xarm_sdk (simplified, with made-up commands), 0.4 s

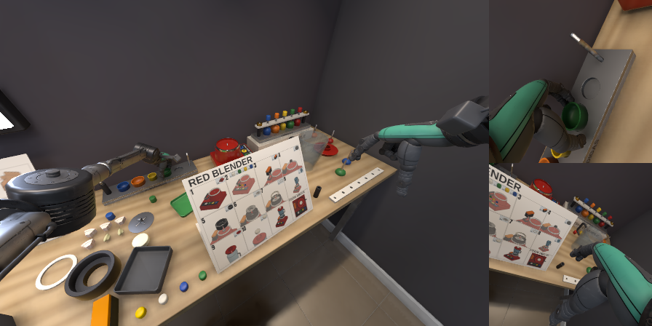R 379 -293 331, 0 0 -100, 97 26 0, 96, tips 15 -12 123, 23 106 124, 6 106 125, -10 40 66, -21 39 60. L 700 385 41, 0 22 -98, -100 -2 0, 59, tips 15 -10 124, 23 -83 125, 6 -84 125, -10 -41 62, -22 -40 56. Base. Head 0 36. Camera 109 0 573, 78 0 -63, 0 -100 0
right.set_servo_cartesian([379.1, -292.9, 330.6, -179.8, -0.2, 104.9])
right.set_gripper_position(850)
right.move_thumb(15.1, -12.3, 123.0)
right.move_index(23.3, 105.5, 124.3)
right.move_middle(6.2, 106.3, 125.3)
right.move_ring(-9.7, 39.8, 66.3)
right.move_little(-21.5, 38.9, 59.9)
left.set_servo_cartesian([699.8, 385.0, 41.3, -179.8, 12.4, -88.6])
left.set_gripper_position(519)
left.move_thumb(15.4, -9.7, 124.5)
left.move_index(23.0, -83.0, 125.4)
left.move_middle(6.2, -83.5, 125.1)
left.move_ring(-9.7, -40.8, 62.1)
left.move_little(-21.7, -39.8, 56.0)
base.move(0.0, 0.0, 0.0)
head.move(0.0, 36.0)

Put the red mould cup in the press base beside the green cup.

right.set_servo_cartesian([380.0, -292.7, 330.3, -179.8, -0.2, 104.9])
right.move_thumb(14.9, -12.0, 123.1)
right.move_index(23.1, 105.6, 124.3)
right.move_middle(5.9, 106.3, 125.3)
right.move_ring(-9.8, 39.8, 66.1)
right.move_little(-21.3, 38.9, 59.9)
left.set_servo_cartesian([700.1, 384.0, 68.5, -179.9, 12.5, -89.1])
left.set_gripper_position(520)
left.move_thumb(15.5, -10.0, 124.5)
left.move_index(23.9, -83.7, 125.4)
left.move_middle(6.2, -83.9, 125.1)
left.move_ring(-9.8, -40.6, 65.7)
left.move_little(-20.7, -38.8, 59.0)
base.move(0.1, 0.0, 0.0)
head.move(-0.2, 35.9)
